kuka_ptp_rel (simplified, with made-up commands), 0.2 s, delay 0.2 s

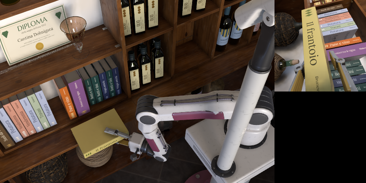R joints -54 97 99 15 -105 94, 428 443 25, 77 64 0, 0 0 100, 57. Camera -396 654 1396, 57 -26 -78, -48 -88 -5

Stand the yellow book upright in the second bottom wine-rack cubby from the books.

PTP_REL {A1 0.29, A2 -0.03, A3 -0.19, A4 -0.07, A5 0.14, A6 -0.07}
GRIP(56.4)
